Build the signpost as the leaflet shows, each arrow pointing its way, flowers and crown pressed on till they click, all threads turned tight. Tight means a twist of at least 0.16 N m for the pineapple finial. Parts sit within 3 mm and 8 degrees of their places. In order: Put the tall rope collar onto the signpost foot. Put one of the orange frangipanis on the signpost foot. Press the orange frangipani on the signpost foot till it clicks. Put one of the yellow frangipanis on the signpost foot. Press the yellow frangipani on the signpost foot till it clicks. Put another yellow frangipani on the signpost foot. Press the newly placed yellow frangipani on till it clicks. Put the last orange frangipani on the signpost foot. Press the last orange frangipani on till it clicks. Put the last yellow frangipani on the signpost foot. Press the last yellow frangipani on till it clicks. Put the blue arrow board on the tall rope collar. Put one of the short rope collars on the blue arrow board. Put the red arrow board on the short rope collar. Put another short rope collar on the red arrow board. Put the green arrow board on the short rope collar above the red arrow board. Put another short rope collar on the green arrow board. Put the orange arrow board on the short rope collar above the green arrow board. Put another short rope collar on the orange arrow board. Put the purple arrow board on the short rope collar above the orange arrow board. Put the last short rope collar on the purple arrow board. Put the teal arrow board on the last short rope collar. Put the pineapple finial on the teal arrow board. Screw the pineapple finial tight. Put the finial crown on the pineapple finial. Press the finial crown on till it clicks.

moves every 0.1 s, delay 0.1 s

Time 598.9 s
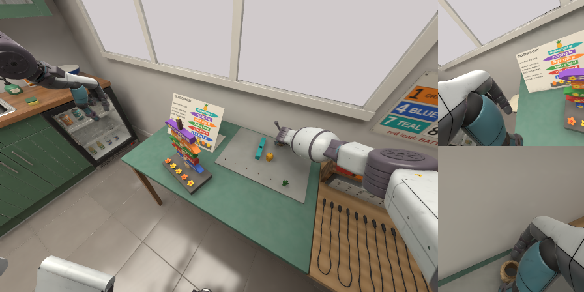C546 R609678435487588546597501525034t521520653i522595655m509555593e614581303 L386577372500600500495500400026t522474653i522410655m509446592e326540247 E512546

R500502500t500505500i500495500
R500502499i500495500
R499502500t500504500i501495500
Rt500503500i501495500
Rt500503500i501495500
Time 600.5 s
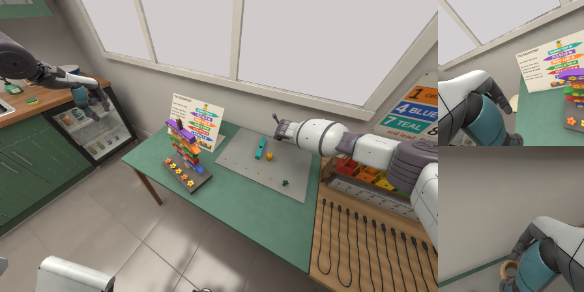C546 R596659430484588545594500533022t522528653i523586654m509554583e624568299 L386577372500600500495500400026t522474653i522410655m509446592e326540247 E512546

R455472483500491501500e508484496
R455474482499491501500e506486498
R454474483499490501500m500502498e504486500
R455473483499490500500e503486501
R455472484499491500500e501486503
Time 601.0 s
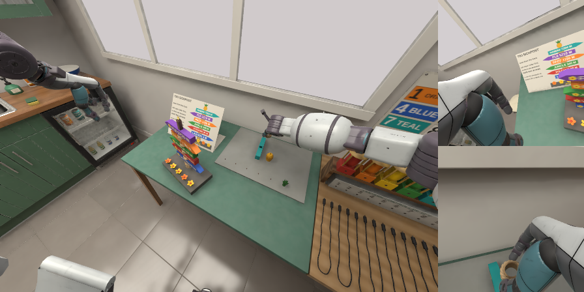C546 R574645422477587543588500547023t522528653i523586654m509555580e627562298 L386577372500600500495500400026t522474653i522410655m509446592e326540248 E512546

R455474483499491501500e499487504
R455473483499491501500e497486504
R455472483500491500500e495486505
R454473483500491500500e494486507
R455475483499491501500e493487508
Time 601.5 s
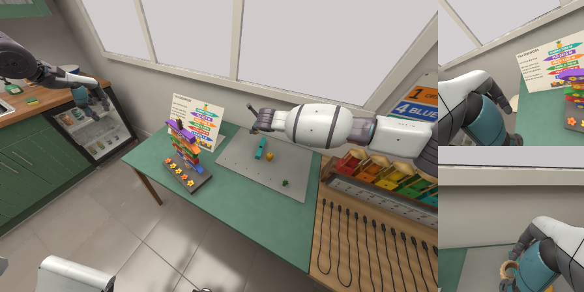C546 R549630413471588538579500561023t522528653i523586654m509556578e626554300 L386577372500600500495500400026t522474653i522410655m509446592e326540248 E512546

R455473484499491501500e492486508
R456472484499491500500e490485509
R456473483499491500500e488486510
R456473483500491500500e488486510
R455473484500490500500e486486511
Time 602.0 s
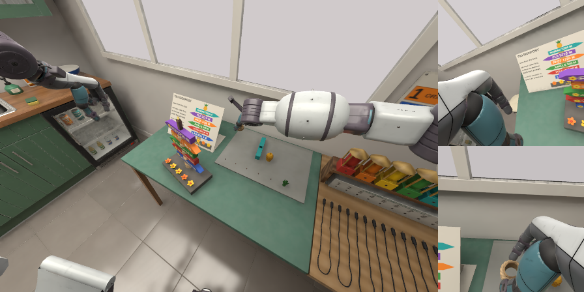C546 R522614402464588532567500574023t522528653i523586654m509556578e620545306 L386577372500600500495500400026t522474653i522410655m509446592e326540248 E512546

R455473484499491500500e484486512
R456473484499491501500e483485512
R456472484500491501500e482484511
R455473483500491500500e480485511
R455472483500491500500e478485512
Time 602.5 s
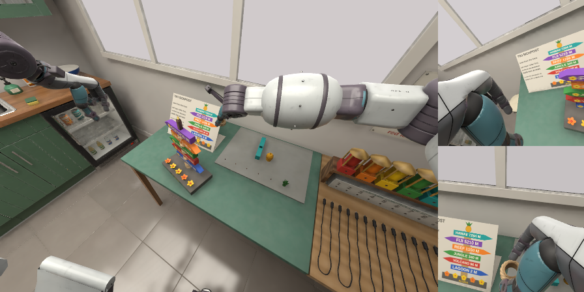C546 R497599392459588525553500585023t522528653i523586654m509556578e610537313 L386577372500600500495500400026t522474653i522410655m509446592e326540247 E512546

R456473483499491500500e478485512
R456474484499491500500e477485511
R458473485500492501500e477484510
R461476486500492501500e478486508
R471484489500494500500
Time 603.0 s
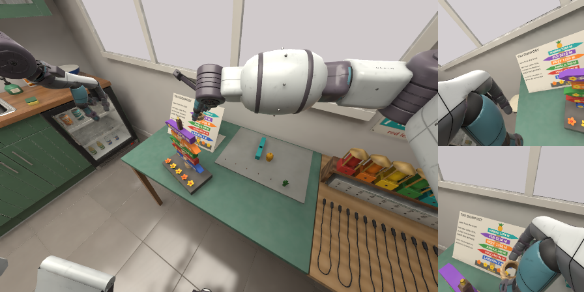C546 R475585384456588519541501591023t522528653i523586654m509556578e599530318 L386577372500600500495500400026t522474653i522410655m509446592e326540247 E512546

R481486493500496500500
R491495496
R498499499500499501500
R501500500
hold
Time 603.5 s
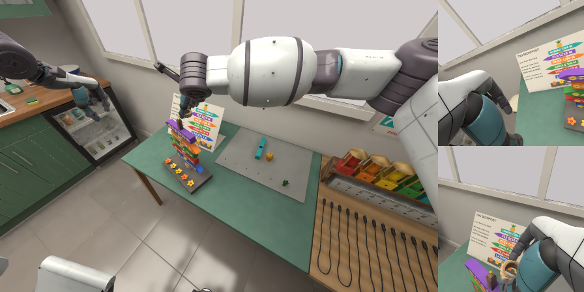C546 R466580380455588516534501594023t522528653i523586654m509556578e594528320 L386578372500600500495500400026t522474653i522410655m509446592e326540248 E512546

R499500500
R492501502
R485503505500500499500
R478505508499500498500e475498509
R474506509499500498500e471498510
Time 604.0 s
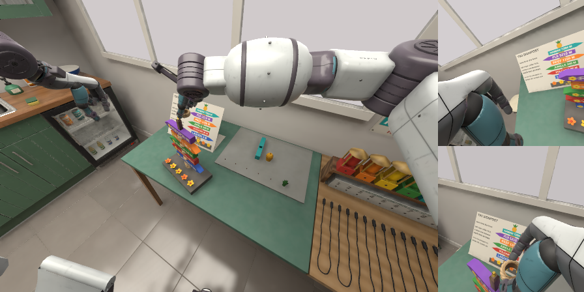C546 R461581382455588515534501594023t522528653i523586654m509556578e587528322 L386577372500600500495500400026t522474653i522410655m509446592e326540248 E512546

R480510507e478503508
R489515504e487508505
R496516502
R500515500
R501520499
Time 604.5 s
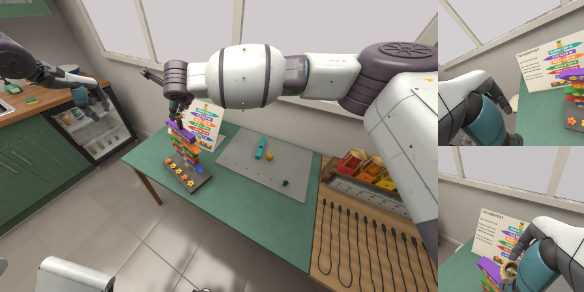C546 R454588384457589515534501594023t522528653i523586654m509556578e581531325 L386577372500600500495500400026t522474653i522410655m509446592e326540247 E512546

R500523500e499511501
R499523500
R499518500
R500516500
R501511500
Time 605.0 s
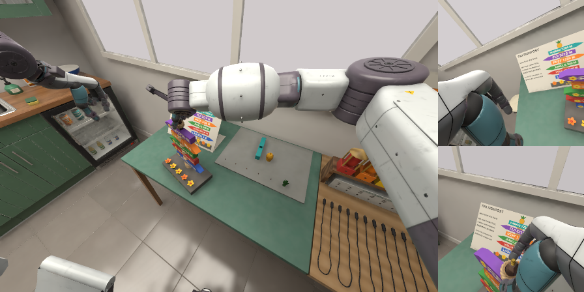C546 R454599384456589515534501594023t522528653i523586654m509556578e581538325 L386577372500600500495500400026t522474653i522410655m509446592e326540247 E512546

R500506499
hold
R500500500t502514497i501487497
hold
hold
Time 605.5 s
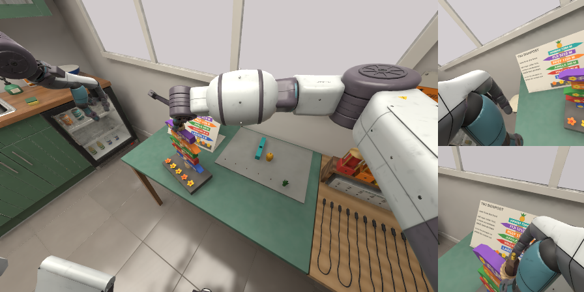C546 R454601384456589515534501594023t522528653i522586654m509556578e581539325 L386577372500600500495500400026t522474653i522410655m509446592e326540247 E512546

hold
Rt501507499i501493499 L508499502500499500500t499499500i500501500
R500499500t499500500i500499500 L517499504500498499500t500494499i501507499m500500499
R500498500t500499500i500501500 L531499507499496499500t499499500i500502500m500500501
R501497500 L542499510500495499500t500496499i500504499m499500500
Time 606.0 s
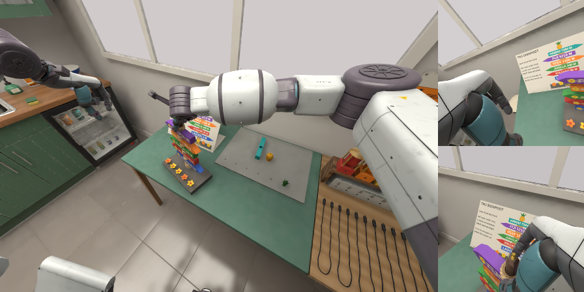C546 R454601384456589515534501594024t522527653i522587655m509556578e581539325 L389577373501600500497500400023t522472653i522412655m509445592e326540250 E512546

R507494499t500499500i500501500 L549499511500494498500t500490498i501509498m500500497
R514490496e512490496 L551499511500494498500t500501500i500499500m500500501
R523485493500500499500t500495500i499505500m500500501e521485493 L553498511500494498500m500500501
R531482490t499494500i499507500m500499506e529486489 L553497511500494498500
R539484488499499499500t499496500m500500507e537488485 L553498511500494498500
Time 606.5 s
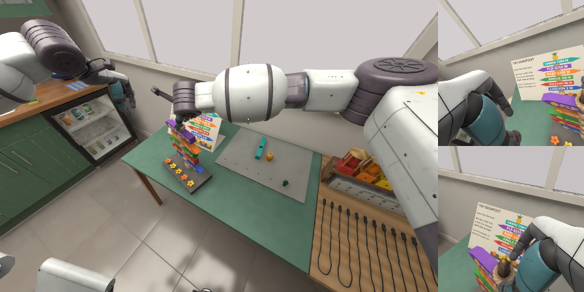C546 R461595382457589515534500594030t522523653i522591655m509556579e590534322 L418576379505600500509500400020t521470653i523414654m509446593e334541278 E512546

R545488488498498497500m500500507e541487482 L553498512500493498500
R548493488498497496500m500500507e543489479 L553499512500493499500e527498551
R550494488498497496500m500499506e543490476 L552499512501494499500
R551494488498498496500m500499505e543490474 L552497512501494498500
R551496487498498496500e542491472 L552499511500494498500
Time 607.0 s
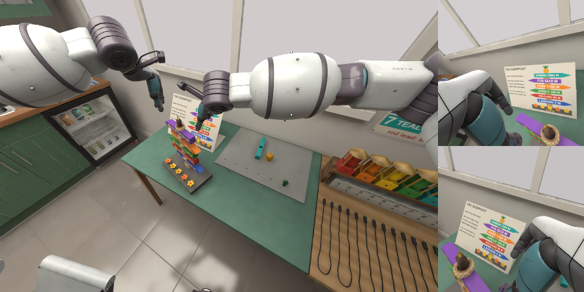C546 R484590376461591513531500595035t521520653i521595655m509555590e608529313 L444575385508600501520500402022t521471653i523413654m508446593e345540300 E512546

R551495487498497496500e541491469 L552498511501493498500
R551494488498497495500e540491467 L552497511501493498500
R551496487498497495500e538493466 L552498511501494498500
R551495487498497496500m500500501e537493463 L552499511501494499500
R551495488498498496500e535495462 L552498511501494499500
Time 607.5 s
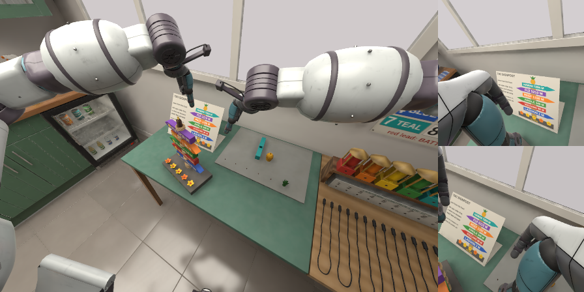C546 R512588368468594509527500596035t521520653i521596655m509554592e630525296 L472574391512599504532499405022t521471653i523413654m508446593e367540324 E512546

R551494488499498496500e533496460 L553498511501494498500
R551496487498497496500e531498459 L552499511501493498500
R551495488498497495500e529499459 L552498511501493498500
R550495488499498495500e527500458 L552498511501494498500
R550495487499498496500e525501456 L552499511502494498500
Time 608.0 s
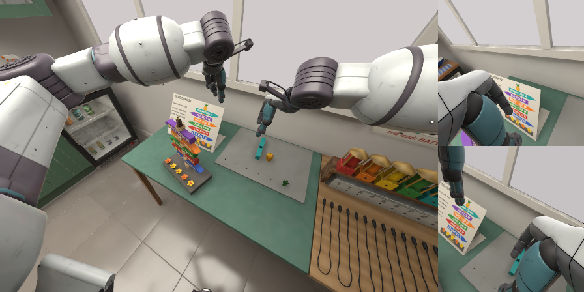C546 R541585361475597505522501598035t521520653i521596655m509554593e648523273 L501573397515599506544499410022t521471653i522413654m508446593e394538342 E512546

R551495487499498496500e522503456 L552498511502493498500
R551495487498497496500e520503456 L552499510501493499500
R550495488499497496500e518503456 L552501511502494499500
R551495488499498495500 L552503512503493498500
R551496487499498495500 L550510511502492498500
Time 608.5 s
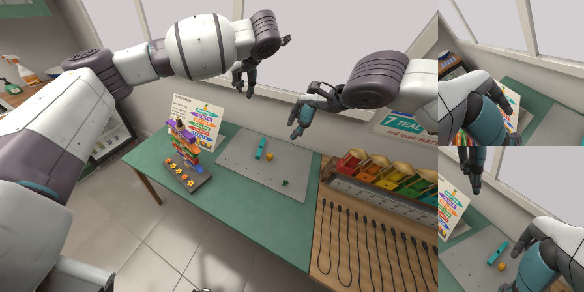C546 R569582354482598503517500598035t521520653i521596655m509554593e660525249 L530572403517598510554499416022t521471653i523413654m508446593e424537351 E512546

R550495488499498496500 L549515510502492498500e553506504
R550495488499498496500 L546523509503492497500e550509501
R551495487499497496500 L542530509503491497500e546515499
R550495487499497495500 L534539507503491498500e540521498
R549496488499498495500 L527546505503491498500e533525497
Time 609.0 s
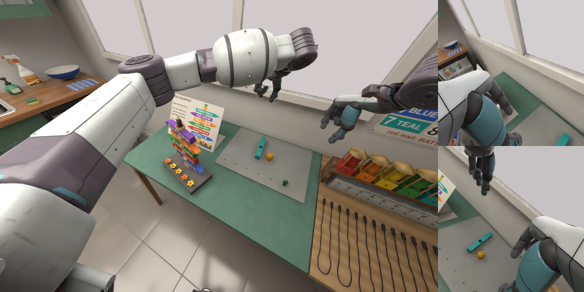C546 R597580347490600501513500599035t521520653i521596655m509554593e666530226 L556582409519597516567499426022t521471653i523413654m508446593e453542353 E512546

R547495489499498496500 L519549505503491498500e525527495
R543495490500498496500 L512551503503492498500e519528494
R532497491500499497500 L507554501502493498500e513530494
R521498494499499498500 L503554500502493498500e510531494
R510499498 L500555500502493499500e508531494
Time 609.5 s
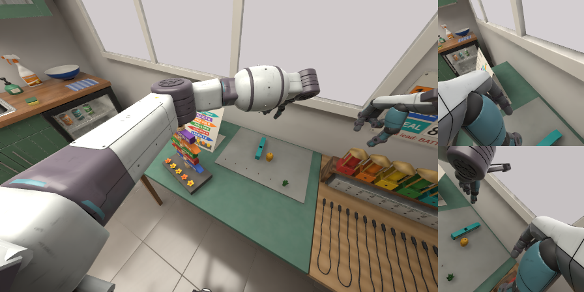C546 R621578341498600500509500600035t521520653i521596655m509554593e668534210 L566609411519596522578499437022t521471653i523413654m508446593e467557350 E512546

R503500500500500499500 L500554500503494499500e508529493
L500555500502494499500e509529492
L500552500502493498500e510529490
L500553498502493499500e512529488
L500553498502494499500e514528487
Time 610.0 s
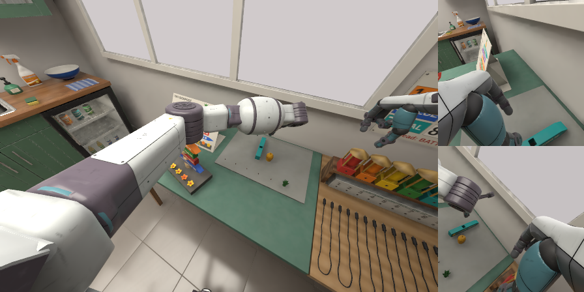C546 R624577340499600500509500600035t521520653i521596655m509554593e668535208 L566638411518594528585499448022t521471653i523413654m508446593e473573346 E512546

L500551499502494499500e514527487
L500547500502494499500e515524487
L500536499502496499500e512518489
L500522499502498499500e508512493
R499499500 L499509500501499500500
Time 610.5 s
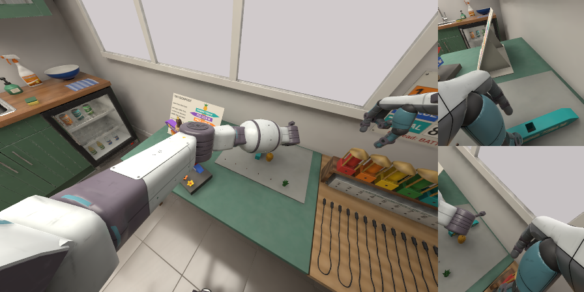C546 R624577340499600500509500600035t521520653i521596655m509554593e668534208 L567665411516593533590499457022t521471653i523413654m508446593e481587338 E512546

hold
hold
hold
hold
hold
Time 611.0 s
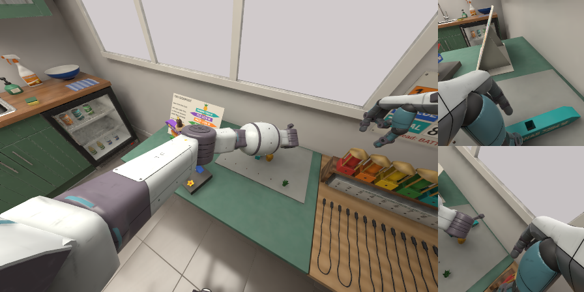C546 R624578340499600500509500600035t521520653i521596655m509554593e668534209 L566667411516593534591500458022t521471653i523413654m508446593e482588338 E512546

L501500500
hold
hold
hold
L503503505
L505507510500499500500
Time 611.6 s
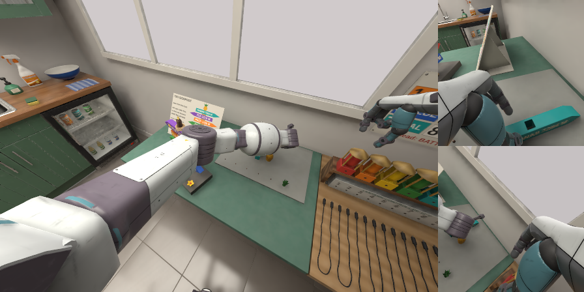C546 R624577340499600500509500600035t521520653i521596655m509554593e668534209 L567667411516593534591500458022t521471653i523413654m508446593e483588338 E512546

L505514512
L505519512
L504519509
L502514504
L500507501
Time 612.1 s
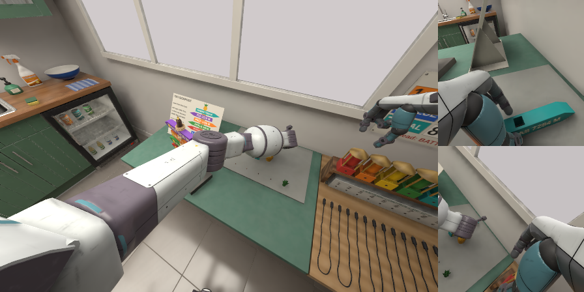C546 R624578340499600500509500600035t521520653i521596655m509554593e668534209 L569675417516593533591499459022t521471653i523413654m508446593e491590333 E512546

L499502500
hold
hold
hold
hold
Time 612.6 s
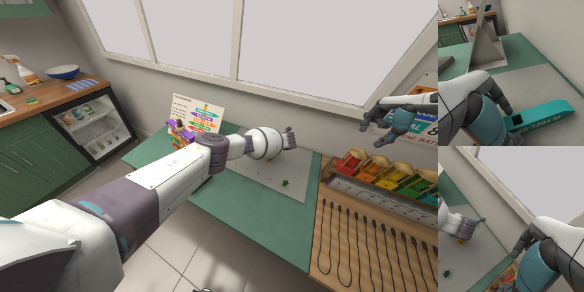C546 R624578340499600500509500600035t521520653i521596655m509554593e668534209 L569676417516593534591500459022t521471653i523413654m508446593e492591332 E512546

L500501501t500497500i500502500
L500502501t500495500i500504500
L501503500
L501502500t500496500i500504500
Li500504500
L500501500t500497500i500501500
